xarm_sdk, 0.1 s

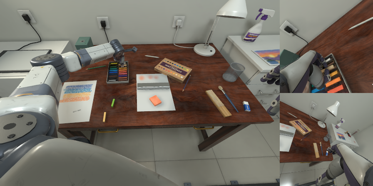R 449 -168 1080, 0 0 -100, 100 0 0, 96, tips 15 -12 123, 21 106 124, 4 106 125, -13 107 122, -28 104 102. L 672 477 773, 0 0 -100, -82 -58 0, 0, tips 17 -35 106, 19 -55 108, 7 -43 67, -10 -41 60, -22 -40 54. Base. Camera 117 36 1325, 55 30 -78, 47 -88 0
right.set_servo_cartesian([449.3, -168.0, 1080.4, -180.0, 0.0, 90.0])
right.set_gripper_position(850)
right.move_thumb(15.0, -12.0, 123.1)
right.move_index(21.1, 105.6, 124.2)
right.move_middle(4.0, 106.3, 125.3)
right.move_ring(-12.5, 106.7, 121.6)
right.move_little(-28.1, 104.4, 102.2)
left.set_servo_cartesian([672.4, 476.7, 773.4, -179.9, -0.2, -54.6])
left.set_gripper_position(0)
left.move_thumb(17.4, -35.1, 106.5)
left.move_index(19.1, -55.1, 108.3)
left.move_middle(6.8, -43.2, 67.0)
left.move_ring(-10.2, -41.1, 59.9)
left.move_little(-21.6, -40.4, 54.1)
base.move(0.0, 0.0, 0.0)

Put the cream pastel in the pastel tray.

right.set_servo_cartesian([449.3, -168.1, 1080.4, -179.9, 0.0, 90.0])
left.set_servo_cartesian([672.5, 476.2, 771.9, -179.8, -0.2, -53.9])
left.move_thumb(17.6, -38.5, 105.1)
left.move_index(18.7, -52.7, 106.5)
left.move_middle(6.7, -43.7, 66.5)
left.move_ring(-10.4, -41.3, 59.8)
left.move_little(-20.9, -39.7, 54.5)
base.move(0.1, -0.1, 0.0)
